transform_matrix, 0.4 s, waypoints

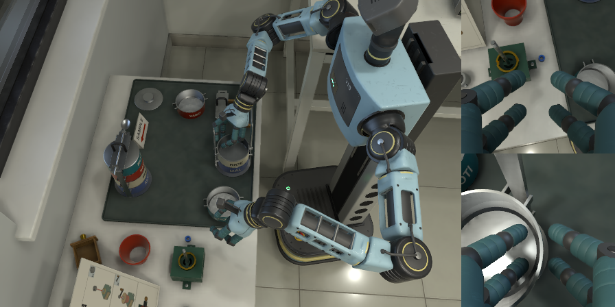R 459 -17 82, 46 32 -83, 57 -82 0, 18, tips 18 -17 131, 19 17 131, -19 18 131, -19 -17 131. L 511 328 235, 52 -23 -82, -40 -92 0, 21, tips 18 19 131, 19 -19 131, -19 -19 131, -19 19 131. Base. Camera 548 710 1260, -8 -50 -87, -99 15 0
right matrix: 0.680 0.569 0.462 0.459 0.469 -0.822 0.323 -0.017 0.564 -0.003 -0.826 0.082; gripper: 0.018; thumb: 0.018 -0.017 0.131; index: 0.019 0.017 0.131; middle: -0.019 0.018 0.131; ring: -0.019 -0.017 0.131
left matrix: 0.754 -0.396 0.524 0.511 -0.325 -0.918 -0.226 0.328 0.571 0.000 -0.821 0.235; gripper: 0.021; thumb: 0.018 0.019 0.131; index: 0.019 -0.019 0.131; middle: -0.019 -0.019 0.131; ring: -0.019 0.019 0.131
base: 0.000 0.000 0.000

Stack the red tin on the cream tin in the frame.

right matrix: 0.676 0.576 0.460 0.469 0.475 -0.818 0.326 -0.033 0.564 -0.002 -0.826 0.240; gripper: 0.022; thumb: 0.018 -0.019 0.131; index: 0.019 0.019 0.132; middle: -0.019 0.020 0.131; ring: -0.019 -0.020 0.131
left matrix: 0.754 -0.396 0.524 0.511 -0.325 -0.918 -0.226 0.328 0.570 0.000 -0.821 0.235
